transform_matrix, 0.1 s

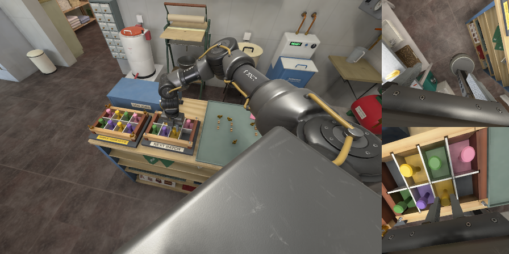R 549 -251 961, 0 0 -100, -76 -65 0, 24. L 415 481 1359, 0 0 -100, 0 -100 0, 110. Base. Head -36 53. Camera 111 -44 1605, 49 -36 -80, -59 -81 0
right matrix: 0.655 -0.756 0.001 0.549 -0.756 -0.655 0.001 -0.251 0.000 -0.002 -1.000 0.961; gripper: 0.024
left matrix: 1.000 0.000 0.000 0.415 0.000 -1.000 0.000 0.481 0.000 0.000 -1.000 1.359; gripper: 0.110
base: 0.000 0.000 0.000
head: -0.631 0.921

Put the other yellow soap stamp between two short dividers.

right matrix: 0.655 -0.756 0.003 0.548 -0.756 -0.655 0.001 -0.251 0.001 -0.003 -1.000 0.953; gripper: 0.018
left matrix: 1.000 0.000 0.000 0.414 0.000 -1.000 0.000 0.481 0.000 0.000 -1.000 1.359
